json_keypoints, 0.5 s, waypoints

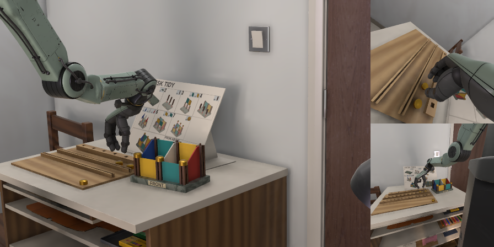R 335 514 77, 0 -1 -100, -64 77 0, 29, tips 19 32 149, 30 80 150, 8 80 150, -14 49 79. Base. Camera 451 -1491 581, 6 98 -21, 100 -6 -4
{"arm": {"points": [335.6, 514.8, 196.8, 350.8, 495.1, 76.9, 319.5, 533.1, 76.8], "thumb": [19.1, 32.0, 148.7], "index": [30.4, 80.1, 149.6], "middle": [7.7, 80.5, 149.9], "ring": [-13.5, 48.7, 79.3]}, "base": [0.0, 0.0, 0.000]}

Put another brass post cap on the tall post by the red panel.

{"arm": {"points": [331.3, 524.3, 168.3, 347.4, 505.9, 48.3, 315.2, 543.1, 48.3], "thumb": [19.1, 31.9, 148.7], "ring": [-13.5, 48.7, 79.4]}, "base": [-0.2, 0.0, 0.000]}
